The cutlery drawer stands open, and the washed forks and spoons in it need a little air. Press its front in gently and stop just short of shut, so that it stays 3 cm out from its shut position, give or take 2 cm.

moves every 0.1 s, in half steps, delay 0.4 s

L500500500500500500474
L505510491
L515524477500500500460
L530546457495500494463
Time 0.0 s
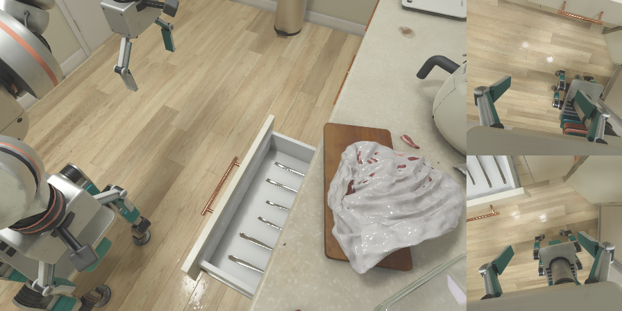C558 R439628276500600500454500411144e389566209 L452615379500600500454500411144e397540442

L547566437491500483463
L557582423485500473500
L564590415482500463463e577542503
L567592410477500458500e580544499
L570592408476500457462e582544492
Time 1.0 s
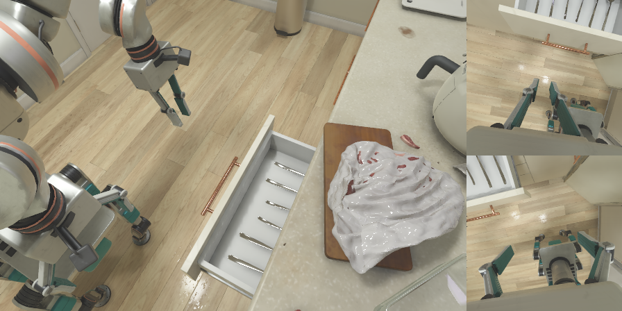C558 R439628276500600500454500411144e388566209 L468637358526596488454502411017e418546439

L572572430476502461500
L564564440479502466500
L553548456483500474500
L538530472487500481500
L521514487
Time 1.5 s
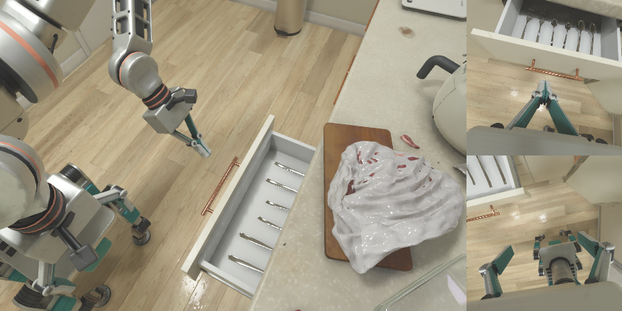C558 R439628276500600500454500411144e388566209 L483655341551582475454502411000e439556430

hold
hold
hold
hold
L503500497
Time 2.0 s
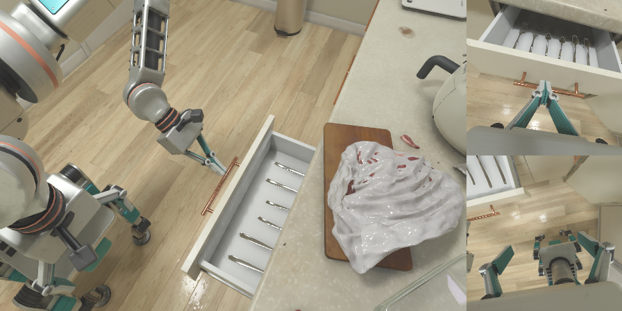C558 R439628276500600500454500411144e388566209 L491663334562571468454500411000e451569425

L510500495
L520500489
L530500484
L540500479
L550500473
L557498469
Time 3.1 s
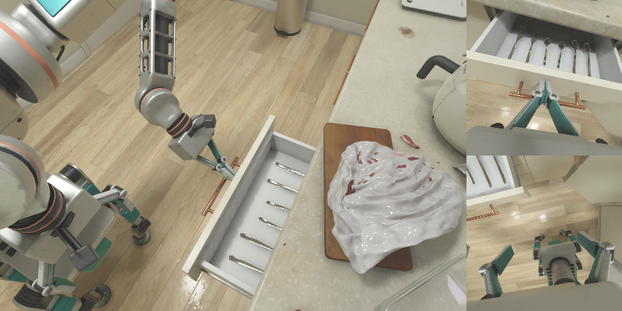C558 R439628276500600500454500411144e388566209 L500664329562571467454500411000e454567417

L572498463
L572500463
L569500465e518510453
L565500465e519518466
L562500469e518520470
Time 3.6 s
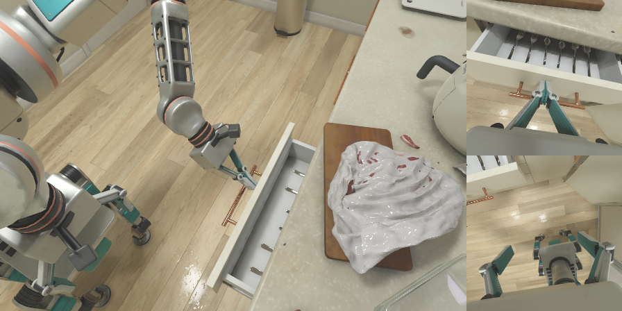C558 R439628276500600500454500411144e388566209 L513663322562571467454500411000e458566409

L557500471
L549498475
L542498479e511514478
L530498484e509518490
L522500490e508522502
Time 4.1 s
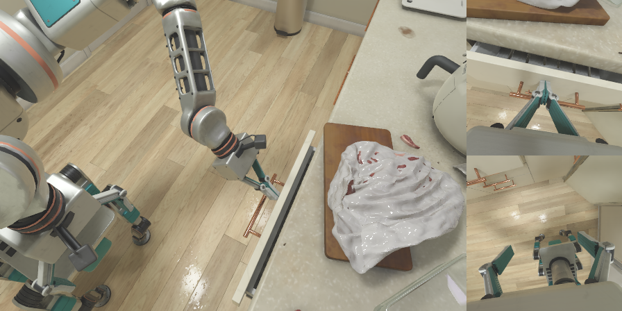C558 R439628276500600500454500411144e388566209 L527663315562571467454500411000e462567400

hold
hold
hold
hold
L489496507
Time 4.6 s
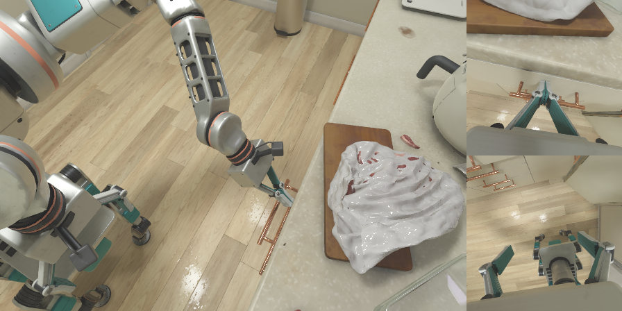C558 R439628276500600500454500411144e389566209 L534663311562571467454500411000e464569395

L472492517501500498538
L446484527
L426478538500500500540
L416470543500500500540
L413464545500500500540
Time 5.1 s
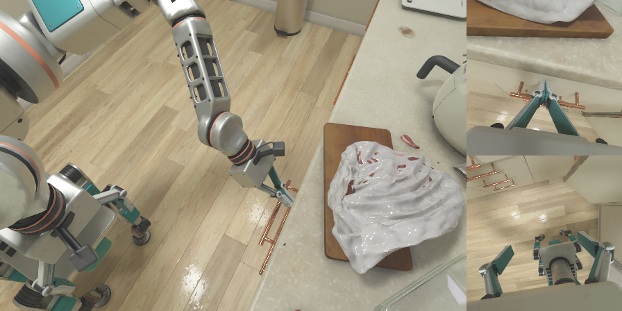C558 R440628276500600500454500411144e389566209 L534663311563571467454500411000e464570397

L416458541500500500540
L421456539499500502540
L436462533499500502540
L453470523501500502540
L473484515502500501540
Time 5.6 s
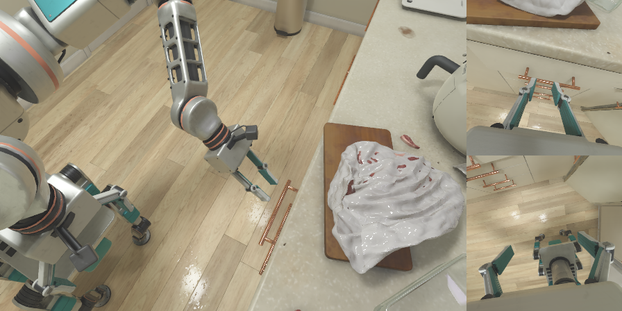C558 R439628276500600500454500411144e389566209 L520657319563570467454500411040e459568408

L488492507502500501540
L495498503500500500524
hold
hold
hold
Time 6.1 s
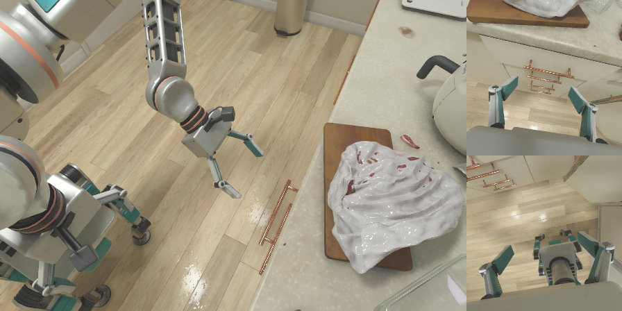C558 R439628276500600500454500411144e389566209 L509651324563570467453500411135e452565419

hold
hold
hold
hold
hold
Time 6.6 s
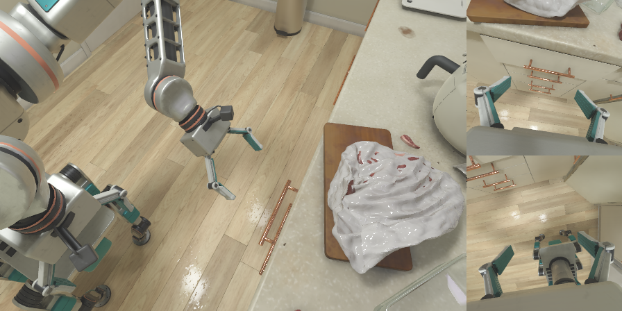C558 R439628276500600500454500411144e389566209 L509651324563570467454500411144e452565419

hold
hold
hold
hold
hold
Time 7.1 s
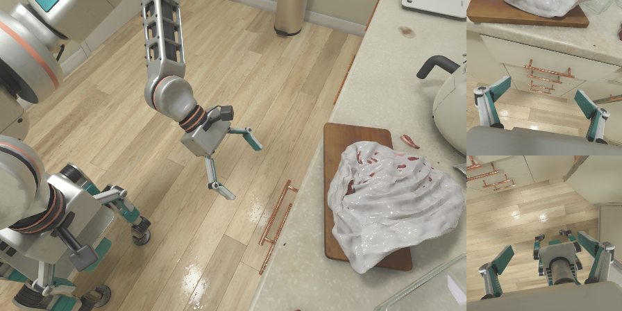C558 R439628276500600500454500411144e389566209 L509651324563570467454500411144e452565419

done
